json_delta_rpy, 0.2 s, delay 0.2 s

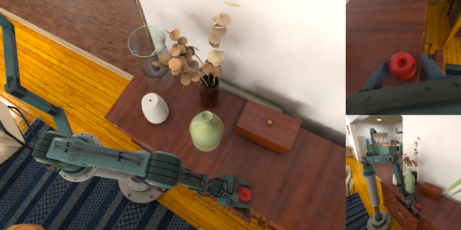R 459 -415 25, 58 -53 -62, -67 -74 0, 73. Camera 319 -332 964, 6 36 -93, 86 -49 -13

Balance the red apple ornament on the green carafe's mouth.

{"arm": {"grip": 0.41}}
